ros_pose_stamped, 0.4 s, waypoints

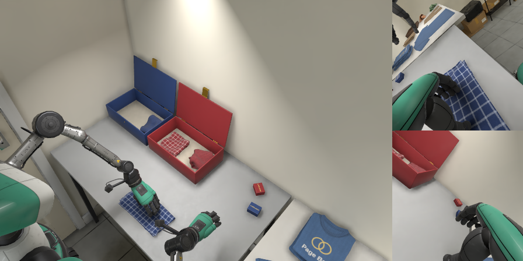R 522 -281 142, 27 3 -96, 96 8 28, 70, tips 15 4 124, 21 89 126, 4 89 125, -12 90 121, -27 92 108. L 462 3 18, 1 0 -100, 1 100 0, 60, tips 15 -9 124, 21 -84 125, 4 -84 125, -13 -85 121, -27 -86 110. Base. Camera 136 -615 1205, 50 47 -73, 68 -73 -1
right_pose: {position: {x: 0.5217, y: -0.2806, z: 0.1424}, orientation: {x: 0.669, y: 0.730, z: 0.104, w: 0.093}}
right_gripper: {position: 0.0697}
right_thumb: {thumb_x: 0.0149, thumb_y: 0.0041, thumb_z: 0.1241}
right_index: {index_x: 0.0208, index_y: 0.0887, index_z: 0.1257}
right_middle: {middle_x: 0.0041, middle_y: 0.0890, middle_z: 0.1254}
right_ring: {ring_x: -0.0122, ring_y: 0.0901, ring_z: 0.1214}
right_little: {little_x: -0.0274, little_y: 0.0918, little_z: 0.1083}
left_pose: {position: {x: 0.4616, y: 0.0030, z: 0.0185}, orientation: {x: 0.005, y: 1.000, z: -0.001, w: 0.005}}
left_gripper: {position: 0.0602}
left_thumb: {thumb_x: 0.0147, thumb_y: -0.0090, thumb_z: 0.1241}
left_index: {index_x: 0.0211, index_y: -0.0841, index_z: 0.1250}
left_middle: {middle_x: 0.0042, middle_y: -0.0844, middle_z: 0.1250}
left_ring: {ring_x: -0.0128, ring_y: -0.0851, ring_z: 0.1214}
left_little: {little_x: -0.0273, little_y: -0.0864, little_z: 0.1096}
base: {forward: 0.0000, left: 0.0000, turn_left: 0.000}

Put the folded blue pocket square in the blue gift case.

right_pose: {position: {x: 0.5218, y: -0.2805, z: 0.1424}, orientation: {x: 0.669, y: 0.730, z: 0.104, w: 0.093}}
right_gripper: {position: 0.0696}
right_thumb: {thumb_x: 0.0149, thumb_y: 0.0042, thumb_z: 0.1241}
right_index: {index_x: 0.0208, index_y: 0.0888, index_z: 0.1257}
right_middle: {middle_x: 0.0042, middle_y: 0.0884, middle_z: 0.1253}
right_ring: {ring_x: -0.0121, ring_y: 0.0895, ring_z: 0.1219}
right_little: {little_x: -0.0273, little_y: 0.0919, little_z: 0.1083}
left_pose: {position: {x: 0.4615, y: 0.0025, z: 0.0122}, orientation: {x: 0.005, y: 1.000, z: -0.001, w: 0.005}}
left_gripper: {position: 0.0604}
left_thumb: {thumb_x: 0.0148, thumb_y: -0.0095, thumb_z: 0.1240}
left_index: {index_x: 0.0211, index_y: -0.0840, index_z: 0.1250}
left_middle: {middle_x: 0.0042, middle_y: -0.0838, middle_z: 0.1250}
left_ring: {ring_x: -0.0127, ring_y: -0.0852, ring_z: 0.1214}
base: {forward: -0.0002, left: 0.0002, turn_left: -0.001}
